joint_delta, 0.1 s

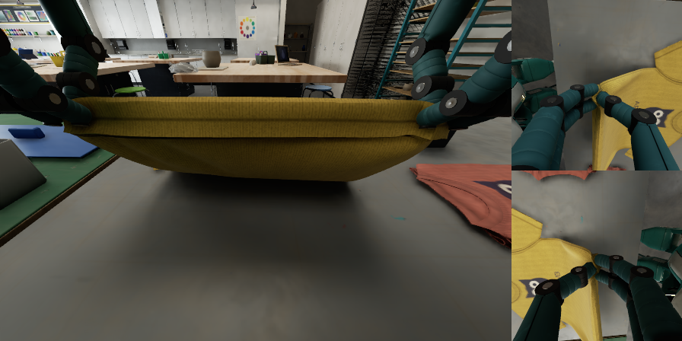R joints 94 67 -61 133 102 -93 -91, 330 -148 162, -6 0 -100, -100 1 6, 0, tips 0 -9 145, 12 5 146, -12 4 145. L joints 88 63 -51 133 -80 100 89, 333 149 165, -6 0 -100, 100 -1 -6, 0, tips 0 7 145, 12 -6 146, -12 -7 146. Torso joints 442. Base. Head 0 35. Camera 193 0 198, 82 0 -57, 0 -100 0

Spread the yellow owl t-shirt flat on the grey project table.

R539503510479545484493500t500526484i500480489m500481490 L538512510480550512491500t500473483i500522488m500521489 B500500500
